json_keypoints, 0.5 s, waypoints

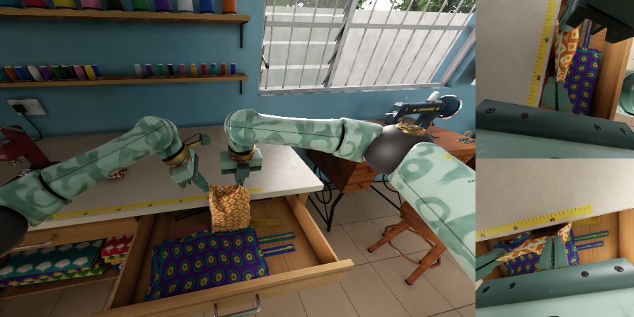R 586 -84 232, 18 1 -98, 0 -100 -1, 2. L 583 23 231, 0 -43 -90, -100 -1 0, 2. Base. Head -10 35. Camera 219 -15 587, 81 -14 -57, -17 -98 0
{"right": {"points": [564.7, -85.3, 350.1, 586.0, -73.3, 232.1, 586.1, -95.5, 231.9]}, "left": {"points": [583.1, 73.8, 339.4, 572.6, 22.6, 230.9, 594.3, 22.8, 230.9]}, "base": [0.0, 0.0, 0.000], "head": [-0.174, 0.612]}

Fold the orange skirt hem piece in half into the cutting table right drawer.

{"right": {"points": [554.1, -84.4, 337.9, 575.7, -73.3, 219.9, 575.7, -95.8, 219.9]}, "left": {"points": [572.7, 73.9, 328.5, 563.3, 22.8, 219.9, 583.3, 23.0, 220.0]}, "base": [-0.1, 0.0, 0.000], "head": [-0.176, 0.612]}
